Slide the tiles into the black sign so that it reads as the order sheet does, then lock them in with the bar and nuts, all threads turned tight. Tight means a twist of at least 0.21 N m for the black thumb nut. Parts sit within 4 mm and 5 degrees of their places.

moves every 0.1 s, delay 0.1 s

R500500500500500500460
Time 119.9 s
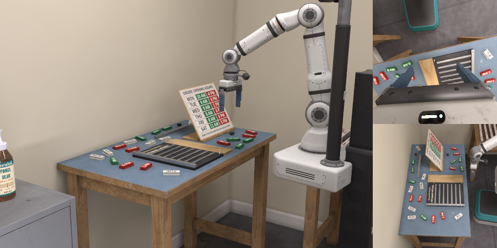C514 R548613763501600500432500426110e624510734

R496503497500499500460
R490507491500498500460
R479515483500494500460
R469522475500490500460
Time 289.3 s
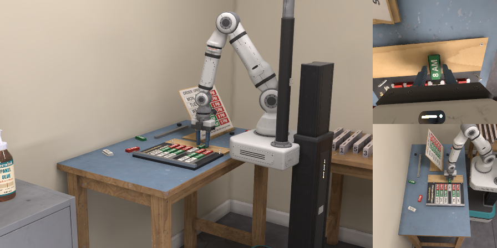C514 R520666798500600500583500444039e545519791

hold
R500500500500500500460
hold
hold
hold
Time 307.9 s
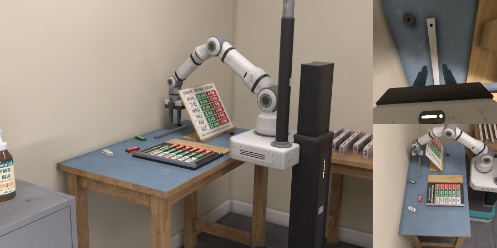C514 R484659888500600500583500444038e538548834

R499517500
R500517499
R501515499
R500511500
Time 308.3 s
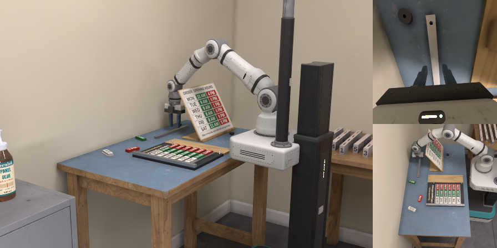C514 R484667888501600500583499444038e536553835

R500507500
R500504500
hold
hold
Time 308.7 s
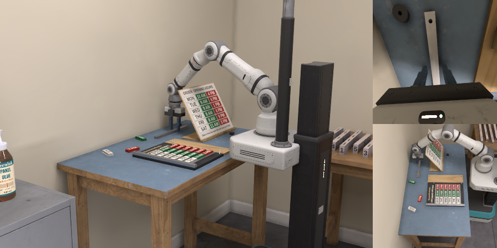C514 R484670888500600500583500444038e536554836

hold
R500490500
R500480500
R500476500
R501480500
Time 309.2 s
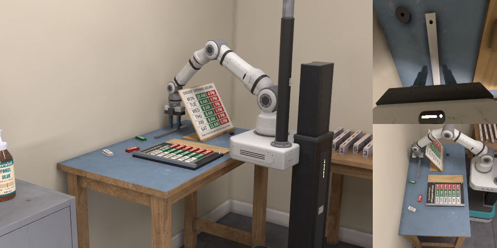C514 R484665888500600500583500444038e537551835

R500488500
hold
hold
hold
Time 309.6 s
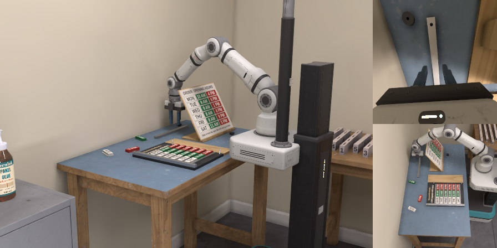C514 R484660888500600500583500444038e538549834

R501497500
R501494500
hold
hold
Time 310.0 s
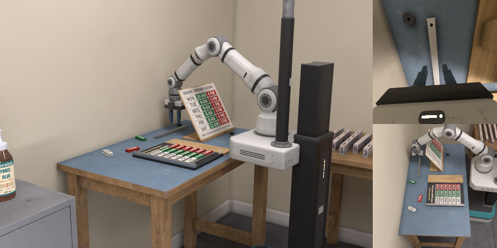C514 R484659888500600500583500444038e538548834

hold
R500504500
R500509499
R500514500
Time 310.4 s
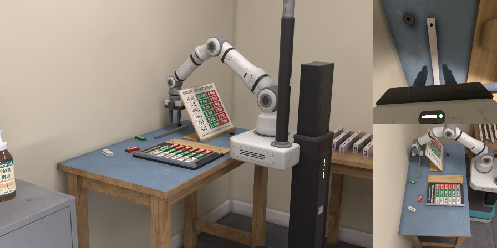C514 R484660888500600500583500444038e538548834

R500517500
R500517500
R500515499
R500511500
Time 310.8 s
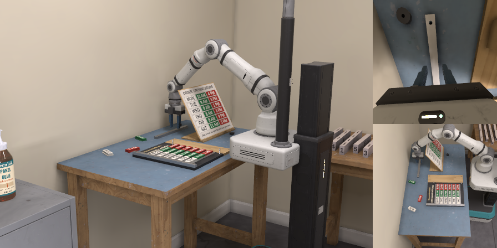C514 R484667888501600500583499444038e536553835

R500507500
R501504500
hold
hold
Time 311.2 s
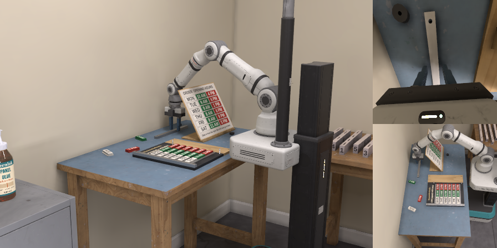C514 R484669888500600500583500444038e536554836

R500500500
hold
R500494500
R500485500
R500478500
R500478500
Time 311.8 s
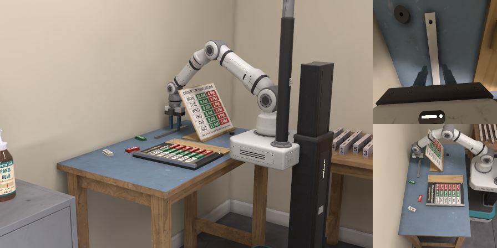C514 R484666888500600500583500444038e537551835

R500483500
hold
hold
R500500500
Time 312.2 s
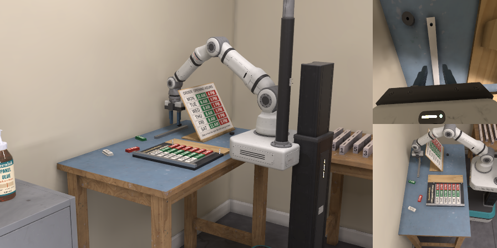C514 R484660888500600500583500444038e538549834

hold
R500499500
R500497500
R501494500
hold
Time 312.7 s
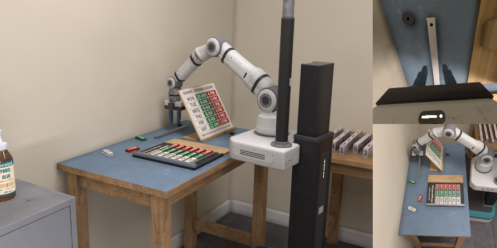C514 R484660888500600500583500444038e538549834

hold
hold
hold
hold
R500504500
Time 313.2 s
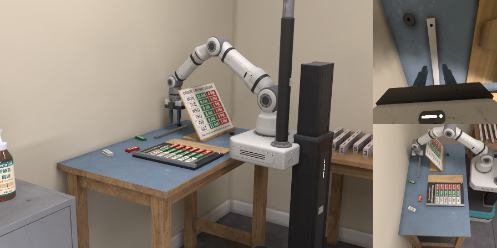C514 R484659888500600500583500444038e538548834

R499509500
R499514500
R499516500
R500517499
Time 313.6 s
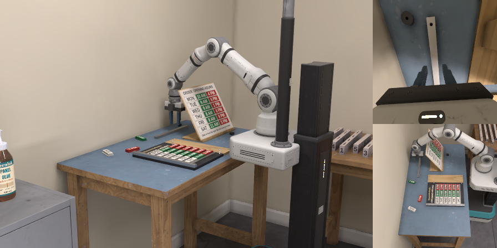C514 R484662888501600500583499444038e537550834

R501515499
R500511500
R500508500
hold
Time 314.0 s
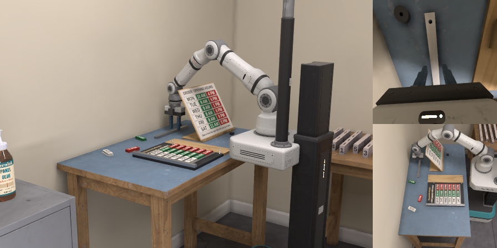C514 R484669888500600500583500444038e536554836

hold
hold
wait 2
R500490500
R500481500
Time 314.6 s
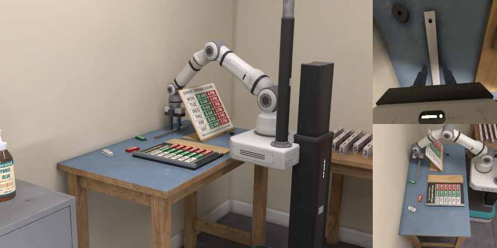C514 R484669888501600500583500444038e536553836

R500476500
R500480500
R500488500
R500495500
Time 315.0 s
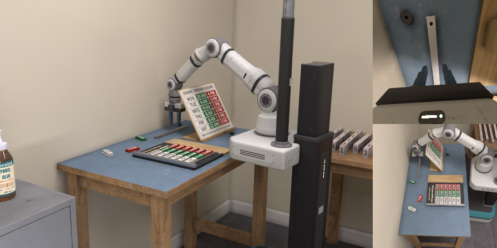C514 R484661888500600500583500444038e538549834

hold
hold
R501497500
R501494500
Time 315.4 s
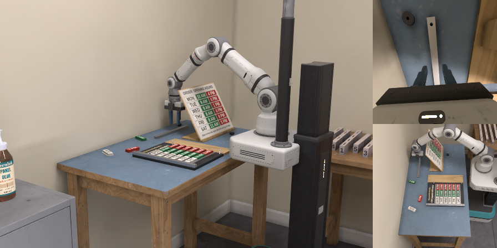C514 R484661888500600500583500444038e538549834

hold
R501498500
hold
hold
hold
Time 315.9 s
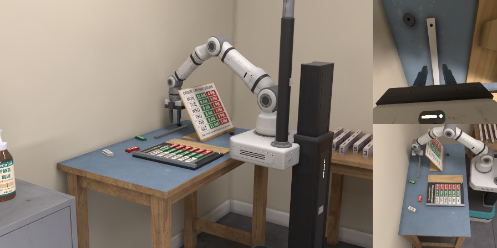C514 R484659888500600500583500444038e538548834

R500504500
R500509500
R499515500
R499517500
R500517500
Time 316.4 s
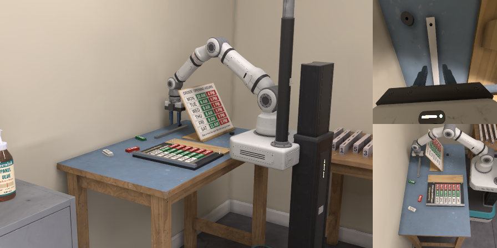C514 R484663888501600500583499444038e537551835

R500515499
R500511500
R500507500
R501504500
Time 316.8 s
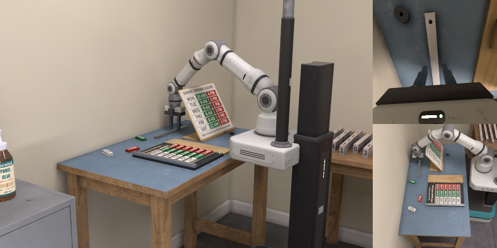C514 R484668888500600500583500444038e536553836

hold
hold
hold
R500490500
R500480500
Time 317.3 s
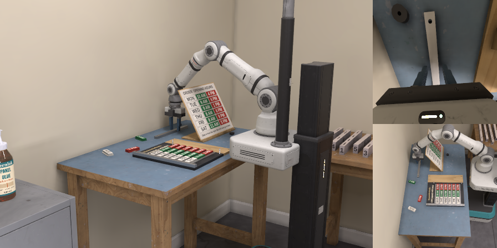C514 R484669888500600500583500444038e536553836

R500475500
R500479500
R500488500
hold
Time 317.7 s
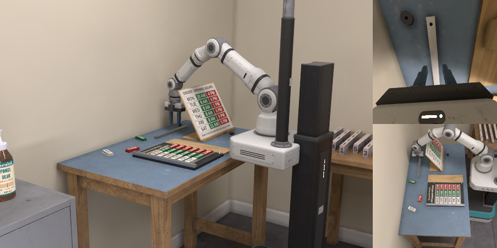C514 R484662888500600500583500444038e538549834

hold
hold
R500497500
R500495500
R501495500
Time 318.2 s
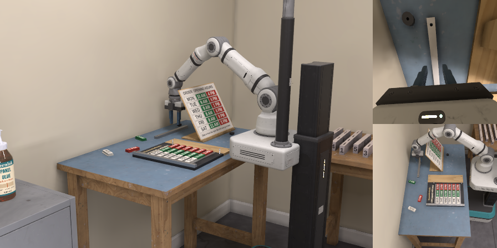C514 R484660888500600500583500444038e538548834

hold
hold
hold
R500504500
R499509500
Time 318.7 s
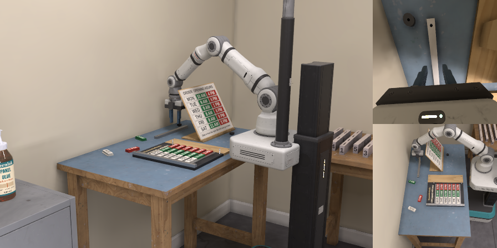C514 R484659888500600500583500444038e538548834

R499515500
R499517500
R500516499
R500515499
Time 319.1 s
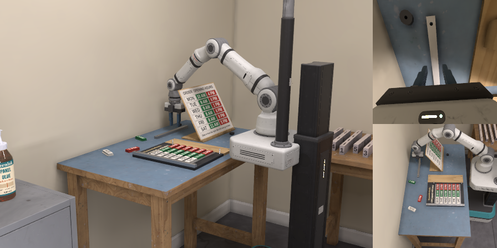C514 R484664888501600500583500444038e537551835

R500511500
R500508500
hold
hold
